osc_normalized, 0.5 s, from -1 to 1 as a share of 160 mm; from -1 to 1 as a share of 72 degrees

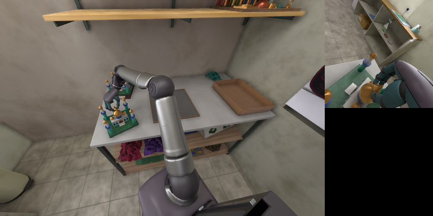R 594 151 968, -3 3 -100, -33 94 4, 15, tips 15 31 124, 24 60 125, 7 61 125, -10 40 61, -21 39 55. Base. Camera 14 115 1466, 62 -33 -71, -47 -88 0

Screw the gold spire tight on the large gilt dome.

[-0.002, -0.004, 0.000, -0.002, 0.002, -0.726, 0.99, 0.006, 0.046, -0.030, -0.001, -0.022, -0.010, -0.003, -0.019, -0.011, 0.001, 0.004, -0.017, -0.004, 0.007, -0.014, 0.000, 0.000, 0.000]
